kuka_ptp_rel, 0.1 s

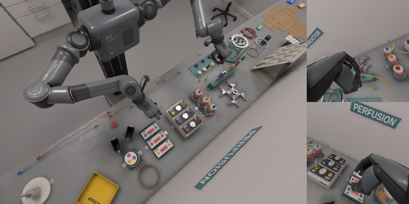R joints 64 75 -64 132 53 -62 87, 549 -91 1051, 1 29 -96, 100 -1 1, 32, tips 17 22 123, 26 72 125, 6 71 124, -13 41 66. L joints 45 111 -51 126 69 -55 65, 538 416 1063, 0 1 -100, -94 -34 0, 0, tips 18 -39 108, 24 -51 110, 6 -45 65, -13 -42 58. Torso joints 662. Base. Camera 723 -299 1780, -27 29 -92, 63 77 6

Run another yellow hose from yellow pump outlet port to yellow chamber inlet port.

R: PTP_REL {A1 -0.04, A2 -0.26, A3 -0.06, A4 0.24, A5 -0.18, A6 -0.28, A7 0.48}
R: GRIP(32.0)
L: PTP_REL {A1 1.93, A2 -0.31, A3 2.05, A4 -0.70, A5 2.84, A6 -3.18, A7 -1.67}
